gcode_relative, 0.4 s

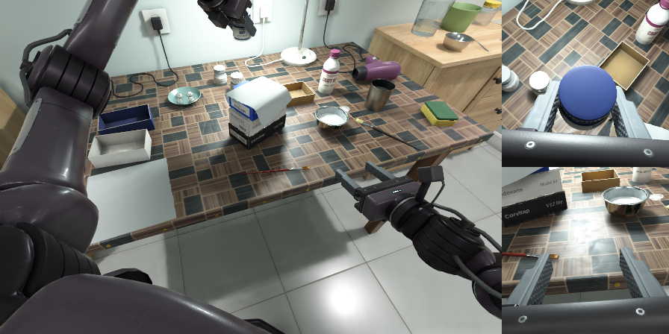R 526 -22 77, 69 67 -28, 70 -71 0, 68. L 716 360 253, 70 -10 -71, -15 -99 0, 49. Camera 125 36 473, 58 30 -76, 45 -89 0

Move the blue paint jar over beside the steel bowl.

T1 G91 G1 X3.9 Y3.8 Z-3.1
T2 G91 G1 X-27.8 Y-90.0 Z10.9 A0.3 B-0.2 C-3.8 S38.9
